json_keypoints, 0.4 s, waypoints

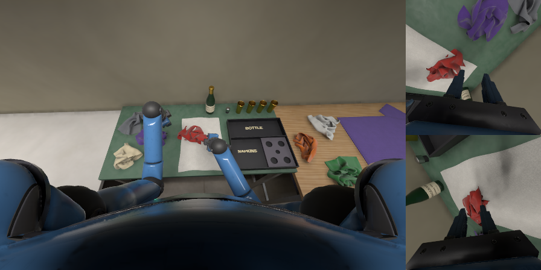R 483 -37 186, 59 15 -80, -81 8 -58, 32. L 557 207 280, 42 0 -91, 78 51 36, 41. Base. Head 0 60. Camera 97 0 915, 50 0 -87, 0 -100 0
{"right": {"points": [412.4, -55.9, 281.2, 503.7, -39.4, 200.9, 461.9, -35.4, 170.8]}, "left": {"points": [506.2, 206.9, 389.0, 580.4, 222.5, 291.2, 532.9, 191.7, 269.1]}, "base": [0.0, 0.0, 0.000], "head": [-0.002, 1.049]}

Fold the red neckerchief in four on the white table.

{"right": {"points": [407.9, -34.5, 168.9, 503.3, 10.3, 106.5, 473.6, -3.3, 70.4]}, "left": {"points": [506.4, 206.9, 388.9, 580.6, 222.6, 291.0, 533.1, 191.7, 268.9]}, "base": [0.0, -0.2, 0.000], "head": [-0.003, 1.048]}
